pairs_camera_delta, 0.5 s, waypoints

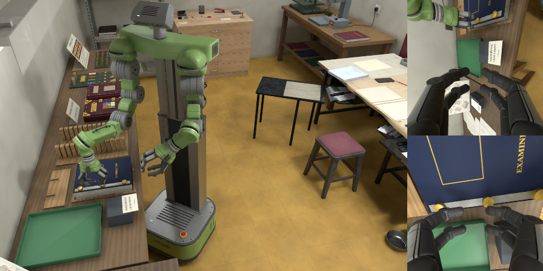R -535 237 1607, 2 84 54, 100 -7 7, 34, tips 18 -25 131, 18 25 131, -18 25 131, -18 -24 131. L -242 144 1397, -73 63 29, 66 53 53, 20, tips 18 18 147, 18 -18 146, -18 -18 146, -18 18 147. Base. Camera 1208, -1 -81 -58

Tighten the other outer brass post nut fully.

R: position x=-41 y=+8 z=+0 rotation rx=-0.7 ry=-47.6 rz=-34.1 grip=+1 thumb thumb_x=+0 thumb_y=+0 thumb_z=+0 index index_x=+0 index_y=+0 index_z=+0 middle middle_x=+0 middle_y=+0 middle_z=+0 ring ring_x=+0 ring_y=+0 ring_z=+0 | L: position x=+0 y=+0 z=+0 grip=-1 thumb thumb_x=+0 thumb_y=+0 thumb_z=+0 index index_x=+0 index_y=+1 index_z=+1 middle middle_x=+0 middle_y=+1 middle_z=+1 ring ring_x=+0 ring_y=+0 ring_z=+0 | base forward=+0 left=+0 turn_left=+0.0
